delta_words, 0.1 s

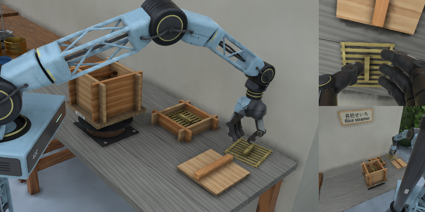R 386 752 1220, -2 100 0, -78 -2 63, 28, tips 0 -27 176, 30 25 178, 0 24 178, -30 25 178. Base. Camera 847, 3 46 89, 100 -6 0

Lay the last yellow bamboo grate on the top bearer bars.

R right 23 down 20 away 13 tipright 1 open 1t500500500i500500500m500500500r500500500 B500500500
